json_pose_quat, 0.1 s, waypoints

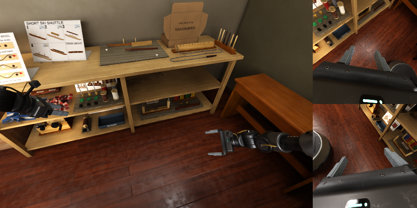R 518 -358 615, 32 76 -57, 93 -12 36, 110. L 620 389 866, 47 -42 -78, -69 -73 -2, 60. Base. Camera 132 -9 1331, 72 -8 -69, -10 -99 0
{"right": {"position": [0.518, -0.358, 0.615], "rotation": [0.162, -0.609, -0.644, -0.433], "gripper": 0.110}, "left": {"position": [0.620, 0.389, 0.866], "rotation": [0.116, 0.875, -0.350, 0.314], "gripper": 0.060}, "base": [0.000, 0.000, 0.000]}

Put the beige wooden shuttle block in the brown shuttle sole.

{"left": {"position": [0.654, 0.397, 0.912], "rotation": [0.046, 0.819, -0.449, 0.355]}}
